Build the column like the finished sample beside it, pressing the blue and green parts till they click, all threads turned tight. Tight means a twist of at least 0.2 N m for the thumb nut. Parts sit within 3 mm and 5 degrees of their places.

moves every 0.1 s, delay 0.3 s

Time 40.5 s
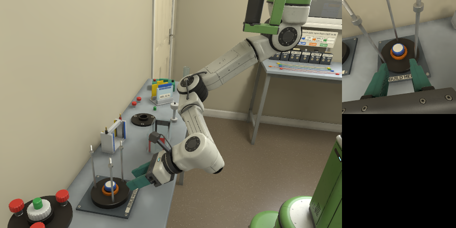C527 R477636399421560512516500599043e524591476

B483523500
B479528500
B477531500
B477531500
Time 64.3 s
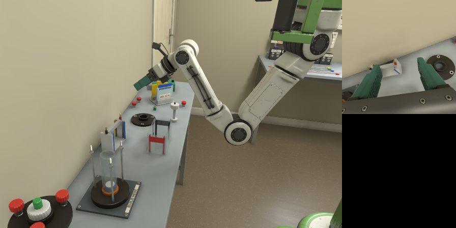C527 R474595492427567515529512595072e566619454

R510501534501494492500e504493549
R510504536501494492500e508491551
R510506538501493491500e513489554
R510514538501493491500e520489554
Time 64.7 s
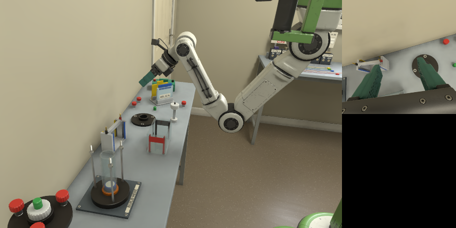C527 R477596507435575510522506597072e565617479

R508524534501493492500e528491550
R505535525501493494500e534494540
R501541515500494497500e534498528
R497545507500495499500e531501518
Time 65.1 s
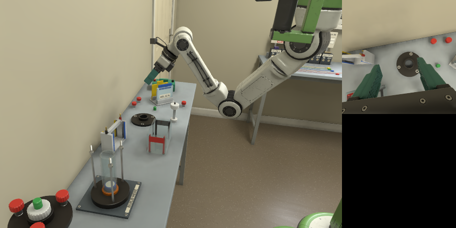C527 R480603522444583506513501599072e572613501

R495545502500496500500e526502512
R495544500500496501500e523500510
R495544499500496501500e520499510
R495542499500496501500e516498509
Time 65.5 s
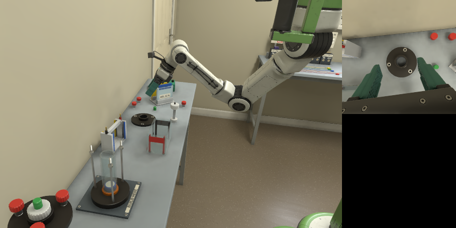C527 R479621526447585503505500600072e584612511

R496537499500497501500e512497508
R497526500500498501500e508497506
R499513500e503498503
hold
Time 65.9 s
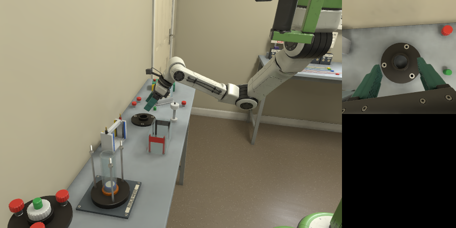C527 R477639526446584500500500600072e591612515

hold
hold
hold
hold
R499499499
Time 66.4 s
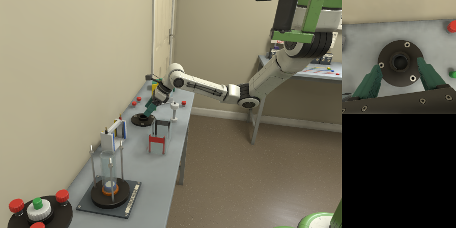C527 R477642526445584499499500600072e592611516

hold
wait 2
R492509501e496493509
R485519501e493486516
R486522502e493485516
